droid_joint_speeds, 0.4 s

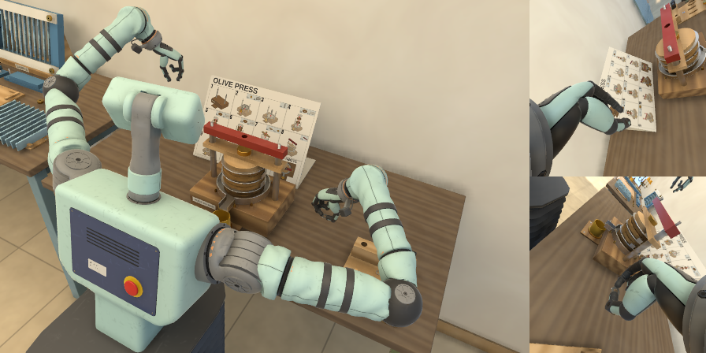R joints 28 84 1 118 137 -89 -8, 428 -294 931, -1 -1 -100, 32 95 -2, 4, tips 15 26 90, 16 49 92, 5 38 54. L joints 100 79 -49 77 144 -104 12, 579 302 1119, -1 0 -100, -65 76 1, 6, tips 13 -26 104, 13 -53 105, 6 -36 62. Torso joints 155. Base. Camera -395 -504 1720, 71 34 -62, 46 -88 5

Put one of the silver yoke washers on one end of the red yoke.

[1.27, -0.20, -0.85, 0.16, -0.17, -0.10, 0.92, 1.00, 0.000, 0.000, 0.000, 0.000, 0.000, 0.000, 0.000, 0.000, 0.000, 0.00, 0.00, 0.00, 0.00, 0.00, 0.00, 0.00, 0.92, 0.000, 0.000, 0.000, 0.000, 0.000, 0.000, 0.000, 0.000, 0.000, 0.001, 0.000, 0.000, 0.000]
